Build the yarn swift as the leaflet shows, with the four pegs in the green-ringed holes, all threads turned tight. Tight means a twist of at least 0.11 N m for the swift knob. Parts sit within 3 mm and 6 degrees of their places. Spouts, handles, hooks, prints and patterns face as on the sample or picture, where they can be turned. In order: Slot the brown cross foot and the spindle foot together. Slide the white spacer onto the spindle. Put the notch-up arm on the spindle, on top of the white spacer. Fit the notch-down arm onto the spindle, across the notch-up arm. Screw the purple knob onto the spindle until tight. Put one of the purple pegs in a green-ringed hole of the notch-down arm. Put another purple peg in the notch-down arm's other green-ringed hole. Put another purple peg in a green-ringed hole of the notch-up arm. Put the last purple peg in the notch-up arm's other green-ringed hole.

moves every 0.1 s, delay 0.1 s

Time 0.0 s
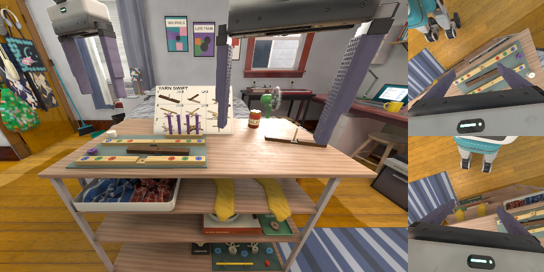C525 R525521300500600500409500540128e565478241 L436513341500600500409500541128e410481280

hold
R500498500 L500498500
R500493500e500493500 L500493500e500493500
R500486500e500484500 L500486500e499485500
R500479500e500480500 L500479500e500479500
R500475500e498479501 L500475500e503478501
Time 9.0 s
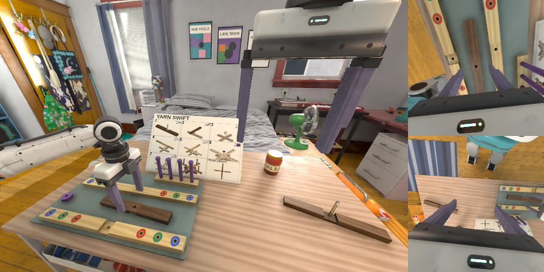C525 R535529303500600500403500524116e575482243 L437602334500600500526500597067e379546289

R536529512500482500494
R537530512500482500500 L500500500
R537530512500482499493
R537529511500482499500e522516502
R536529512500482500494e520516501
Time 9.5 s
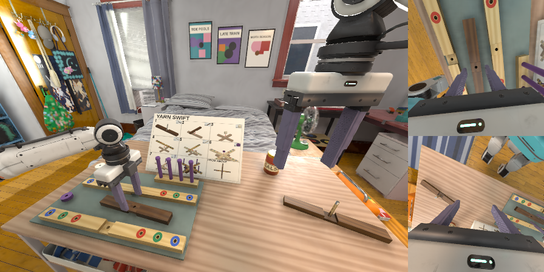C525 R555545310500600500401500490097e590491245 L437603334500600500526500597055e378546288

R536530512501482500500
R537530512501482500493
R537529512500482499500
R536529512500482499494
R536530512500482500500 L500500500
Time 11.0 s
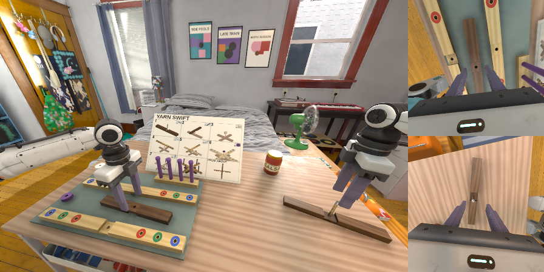C525 R610591329500600499452499412061e606523254 L437603334500600500526500597055e378546288

hold
hold
R500500500
R500501500500500500495
R500504502 L501504500
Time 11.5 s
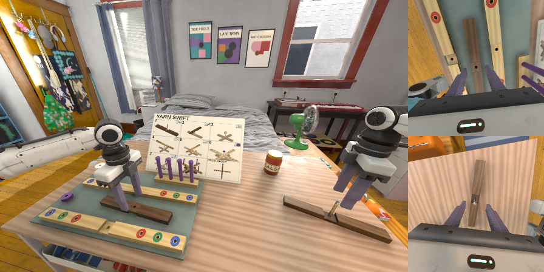C525 R612592329500600500453500411061e606524254 L437603334500600500526500597055e379546288

R500508503 L501509500
R500516502 L501515500
R500525501501499500500 L500519499
R500533500e504512500 L500516499
R500537500e502513502 L500510500501500500469
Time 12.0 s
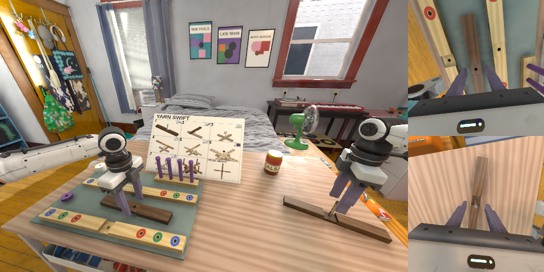C525 R612601330500600500454500411056e607528255 L438610334500600499526501597055e378546288

R499535500 L500505500
R500528501
R501519500
R500511500
R500505500
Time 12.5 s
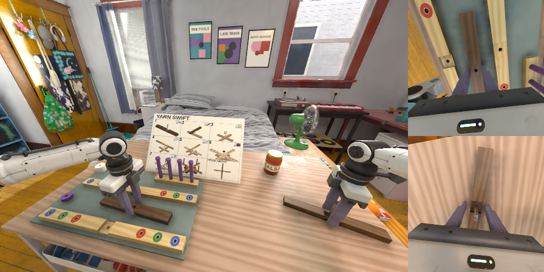C525 R612616330500600500454500411056e607535256 L438612334500600500526500597035e378546288

hold
hold
R499500500500500500468
hold
hold
hold
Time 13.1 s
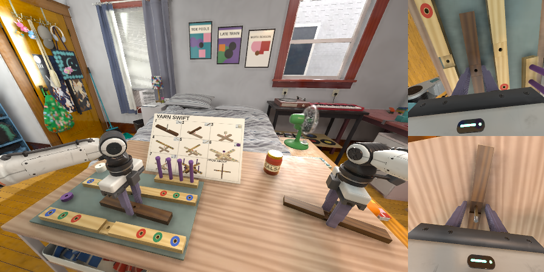C525 R612617330500600500454501411049e607536256 L438612334500600500526500597035e378546288

hold
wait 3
R501495500
R499490500
R491487497
R481487493
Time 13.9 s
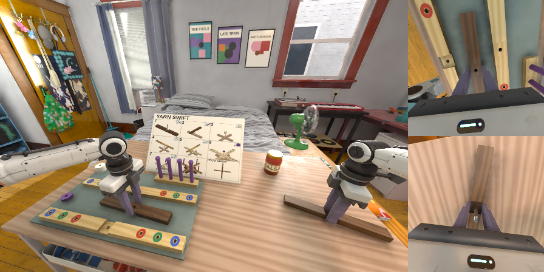C525 R612615330500600501454501411034e607535256 L438612334500600500526500597035e378546288

R469489489
R459494486e504486493
R455497484499500501500e501486495
R454498484e499488497
R453499483e497490500
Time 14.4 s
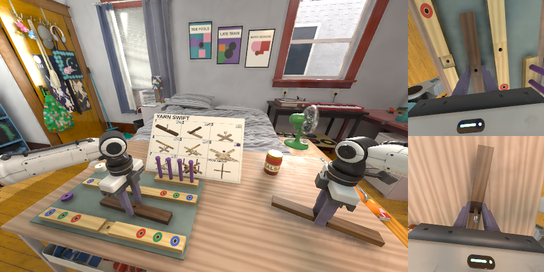C525 R594611324501600501454501411034e610527252 L438612334500600500526500597035e378546288

R453501484e495492503
R454502484e493493505
R457504485
R465508488
R475510492
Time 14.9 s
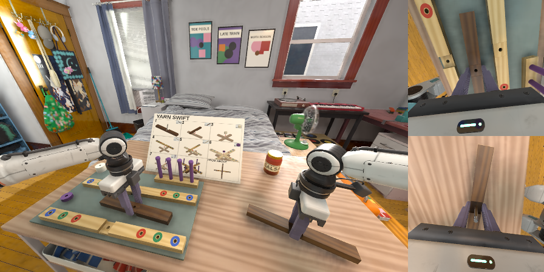C525 R569612315500600500454500411034e607523253 L438612334500600500526500597035e378546288

R487511495
R496510498500500500525
R500507500
hold
hold
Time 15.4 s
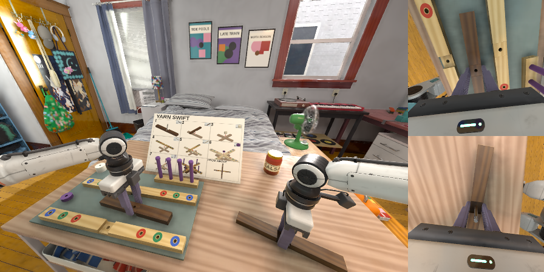C525 R562617312500600500454500411034e605525256 L438612334500600500526500597035e378546288

hold
hold
hold
hold
R500494500 L500495500
R500488500 L501488500
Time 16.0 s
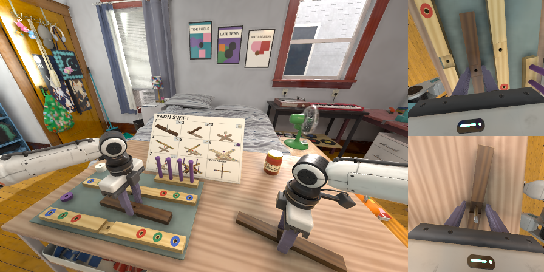C525 R562617312500600500454500411059e605525256 L438612334500600500526500597035e378546288

R500477500e500487495 L506479500500498500500
R501467499500501500500e500482493 L514474498500495500500
R503458498499506499500e499478492 L529477496499490501500
R506454496498512498500e498477491 L544483494499486501500
R511461494497520497500e497479491 L552490493500484500500
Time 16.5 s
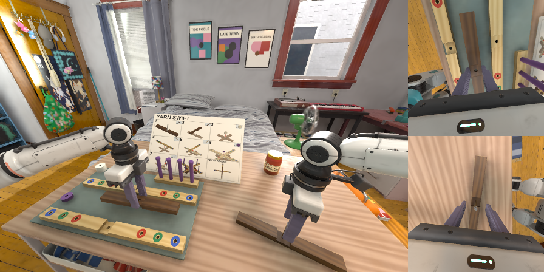C525 R563600312501600500449500414059e605518253 L447601333500600500514500599035e382549294

R514471492496527496500e496482493 L553493493500483500500e538510535
R516479491496530496500e496486495 L553494493500483500500e539497533
R516484490495531496500e497489496 L554494493500482499500e539488529
R515487490494531497500e498492497 L554495493500482499500e540483527
R514488490494530498500e498494497 L553495493500483499500e543482523
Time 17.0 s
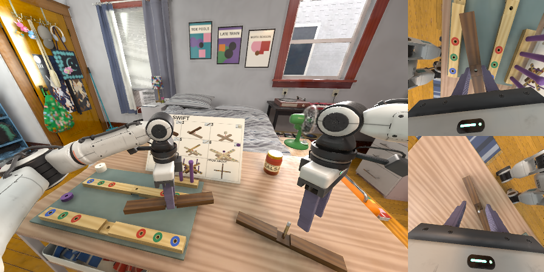C525 R571586307505599490412500452059e603508249 L477597329499600500482500598035e404552313

R514490490494530498500e500496496 L553495493500483499500e544482520
R514491490494531498500e502497496 L553495493500482500500e547486516
R513491490494531499500e503498495 L552494493500482500500e550492513
R513492491494530500500e505499494 L553495493500483499500e550495509
R513492491494530501500e507500493 L553495493501483499500
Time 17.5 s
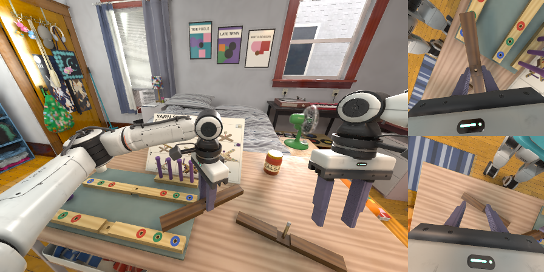C525 R578580302498597478400500509059e604506247 L506594325499600499450500587035e430543324

R512493491494530502500e508501491 L553495493501482499500
R512493492495530503500 L553495492500482499500
R512493492495531503500e516509487 L552494493500483499500
R511493492495531504500 L551494493501484499500
R511493493495530504500 L548495494501485499500
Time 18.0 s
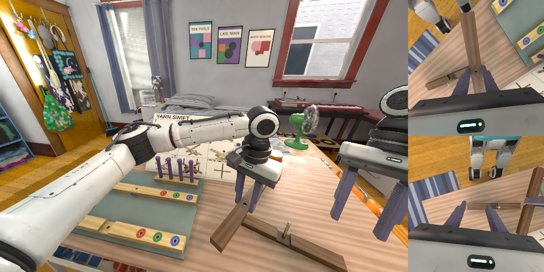C525 R585576297478594474423499563059e610507241 L535591321499600500425500566035e459540324

R511492494496530504500e518509480 L540496495501487500500
R512492494497530505500 L531497496500490499500
R512493494497530506500 L523497497500492499500
R511492496498531506500e518511471 L517498499500494499500
R512492496499531506500 L512498499501496500500
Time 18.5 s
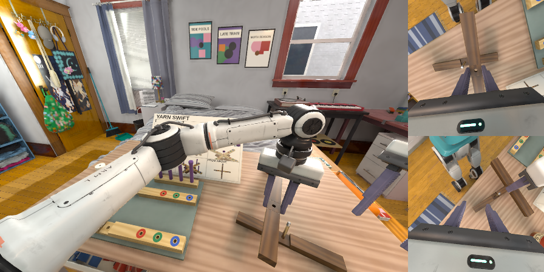C525 R592572294457590487471500596059e619512229 L554590319499600500413500548035e479537317

R513493496499530506500 L507499499
R513492497500530506500
R513492497500529505500e512515463 L500500501500500499500
R512494497501525505500e510516467
R511495498501521504500e506511472
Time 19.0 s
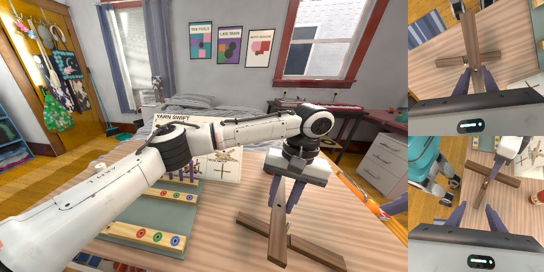C525 R599568292448584515527500596059e628518209 L556589319500600501411500546035e483537315

R507496499501515503500e503506481
R504497499501509502500e501503488 L500500499
R502499500
R501500500500501500500
hold
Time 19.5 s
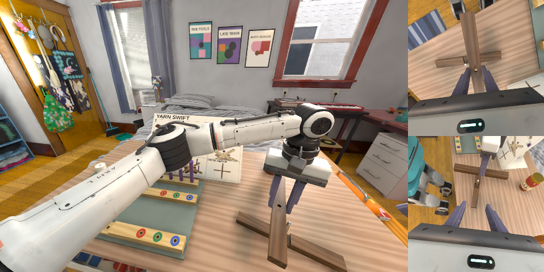C525 R602566292449582527546500589059e630522200 L556589319500600500411500546035e483537315

hold
L503500497
L506501494
L510503489
L512504486
L511507487
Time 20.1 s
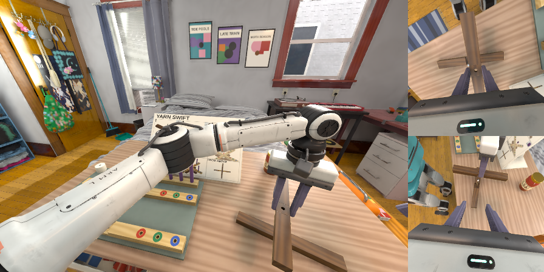C525 R602566292449582527546500589059e630522200 L559590316500600500411500546035e485537314

L507509491
L503509496e503501499
L501509499
L500509500
L500510500
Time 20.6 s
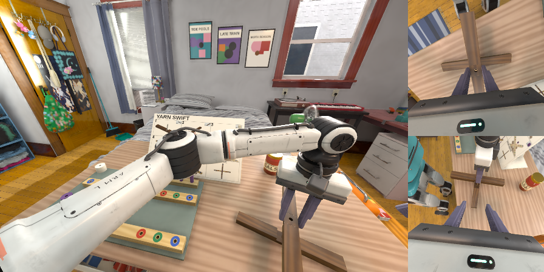C525 R602566292449582527546500589059e630522200 L562595312500600501411500546035e488539312

L500509501
L500507501
L500504500
hold
hold
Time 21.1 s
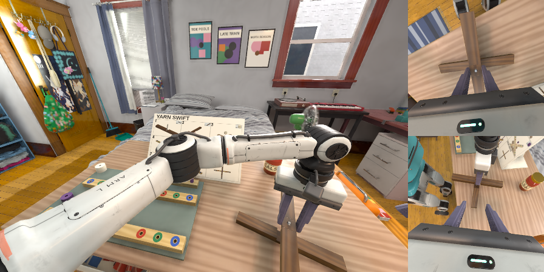C525 R602567292449582527546500589059e630522200 L562599312500600500411500546035e488541312

hold
L500503500
L500508500
L500516500
L500522500
L499522500
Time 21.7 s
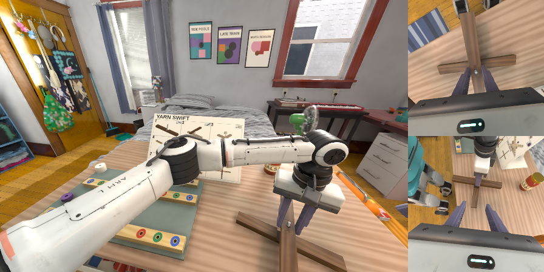C525 R602566292449582527546500589059e630522200 L562603312500600500411500546035e488544312

L499518500
L500512500
L500508500
hold
L500501500
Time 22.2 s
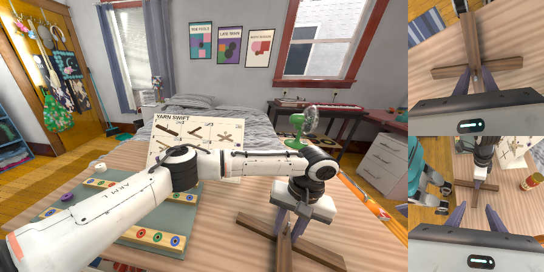C525 R602566292449582527546500589059e630522200 L562612312500600500411500546035e487549312

hold
hold
hold
L500502500500500500513
hold
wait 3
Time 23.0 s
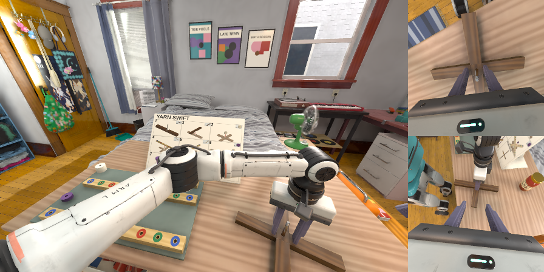C525 R602566292449582527546500589059e630522200 L562612312500600501411500546048e487549312

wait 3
L500497500
L500490500
L500478500e500486501
L499468500e501480501
L495459501499502501500e500478500
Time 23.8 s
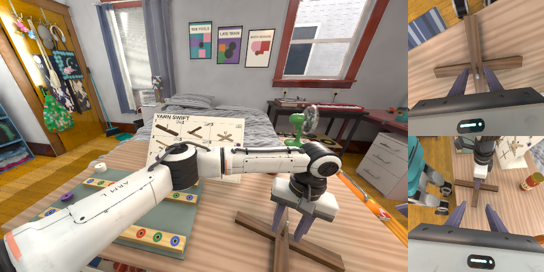C525 R602566292449582527546500589059e630522200 L562607312500600501411500546048e487545312

L489455502499504501500e494477503
L475462505499507501500e480483511
L461473507498511501500e465489518
L452487508497513501500e456490520
L449496509498514502503e452491518
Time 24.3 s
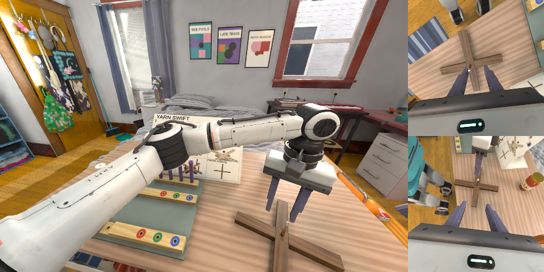C525 R602567292449582527546500589059e630522200 L551587314499600499417500556048e479536317

L448501509498515502500e452490514
L447504509497515502500e451495511
L447505510497514503500e453502508
L448505511498515503500e456502504
L448505513498515503500e454494500
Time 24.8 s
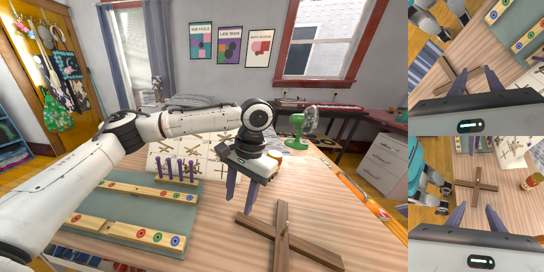C525 R602567292449582527546500589059e630522199 L523587319496600496435500576051e452533324

L448504514498515503500e456497498
L449503516499515503503e458501496
L449505517499514503500
L450505519499514503500
L451505519499515503504
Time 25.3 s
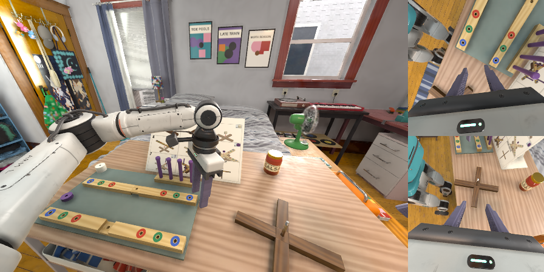C525 R602566292449582527546500589059e630522200 L494589327490599496459500591051e427533323

L451504520499515503500
L452504522499515503500
L452504523500515503500e471501486
L452504524500515503500
L452504524500515503503
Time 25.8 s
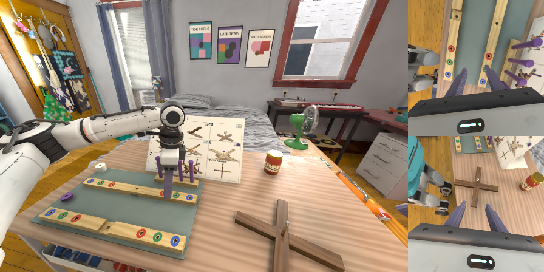C525 R602566292449582527546500589059e630522200 L467592338485599497487500599055e407536315

L452504524501515503500
L453504525501515503500
L453504525501515503500
L453504525501515503500
L453504525501515503500
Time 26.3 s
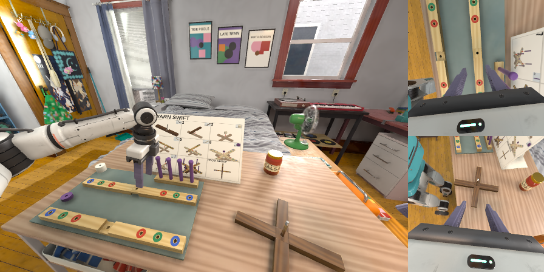C525 R602566292449582527546500589059e630522200 L441594352480598503515500599058e394539306

L453504525501516503500e484500484
L453504524501516503503
L453503525502515503500
L453504525502515502500
L453504525502515502500
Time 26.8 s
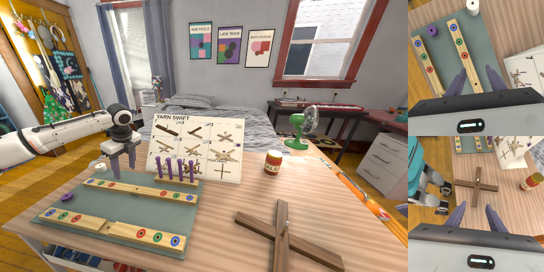C525 R602567292449582527546500589059e630522200 L414596365477597510543500591061e386540298

L453504525502515503500
L454503525502515503500
L454503525503515502500
L455504525503515502503
L456504525503515502500
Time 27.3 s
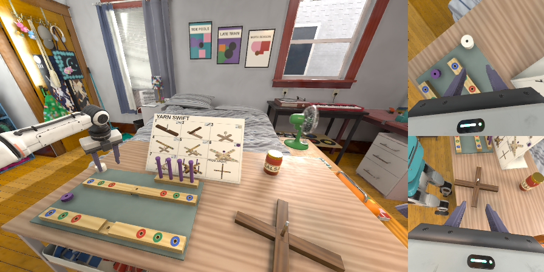C525 R602567292449582527546500589059e630522199 L388598379477595520566500575061e382541294

L463503522502513502500
L471502517502510501500
L481501512502507501500
L487500508502504501500
L494500505501502501500
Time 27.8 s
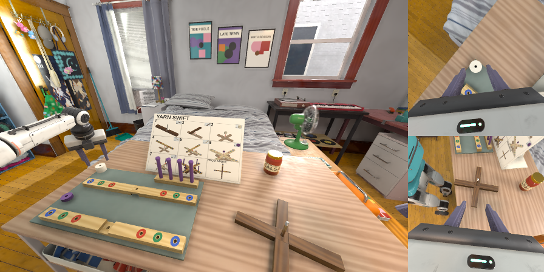C525 R602567292449582527546500589059e630522200 L369600389480594527581500559064e384542296

hold
hold
hold
L501504500
L501510501
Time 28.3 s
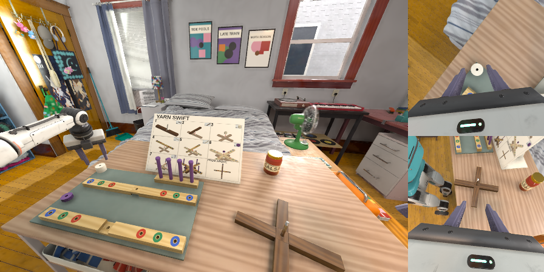C525 R602567292449582527546500589059e630522200 L368600390480594528582500558064e384542296

L501517501
Re500500501 L501521500e500500500
L501518500
L500511500
L500506500
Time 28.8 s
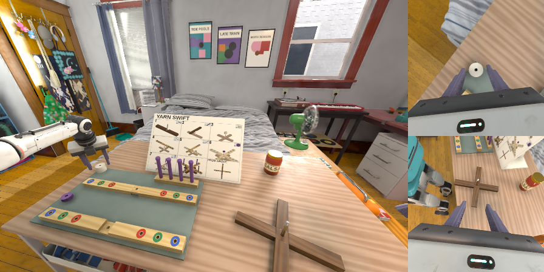C525 R602566292449582527546500589059e630522200 L368609390480594528582500558064e384543296

hold
hold
L500500500500500500469
hold
hold
hold
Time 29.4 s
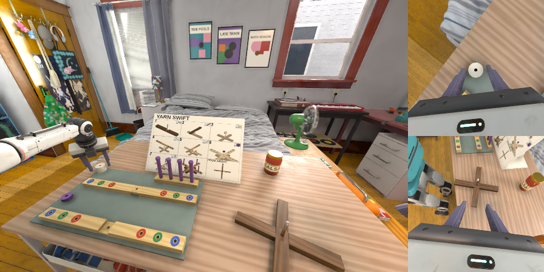C525 R602566292449582527546500589059e630522200 L368610390480594528582500558057e384543296

hold
hold
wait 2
L500495500
L501489499
L504480497500501500500
